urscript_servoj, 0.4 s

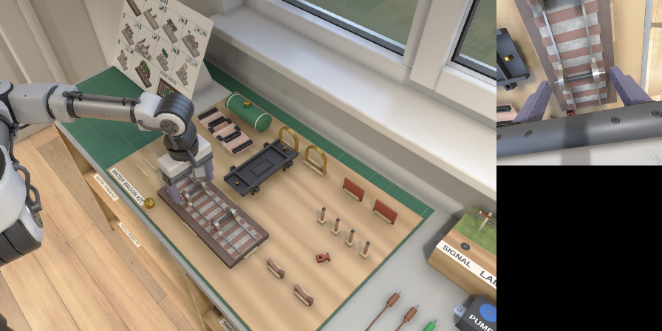R joints -71 82 99 131 -78 -88 -142, 596 25 71, 0 -1 -100, -99 16 -1, 86. Torso joints 644. Base. Camera 236 -476 817, 49 44 -75, 62 -78 -5
servoj([-1.2338, 1.4362, 1.7253, 2.2875, -1.3680, -1.5354, -2.4775])
rq_move(55)
set_torso([0.644])
set_base([0.000, 0.000, 0.0000])

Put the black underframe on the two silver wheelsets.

servoj([-1.1931, 1.4749, 1.6705, 2.2620, -1.4360, -1.5512, -2.2742])
